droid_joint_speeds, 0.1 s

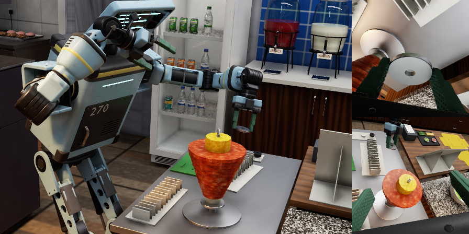R joints 119 48 -44 112 107 -72 146, 451 -113 588, 36 80 -49, 81 -1 58, 110. L joints 93 57 -54 91 -87 91 -14, 549 324 268, 11 -36 -93, 72 67 -18, 59. Torso joints 422. Base. Camera 1389 -1296 869, -56 77 -30, 80 60 5

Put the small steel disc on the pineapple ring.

[0.00, 0.00, 0.00, 0.00, 0.00, 0.00, -0.01, 0.00, 0.33, -0.52, -0.10, 0.14, -0.29, 0.14, 0.61, 0.55, 0.000, 0.000, 0.000, 0.00]
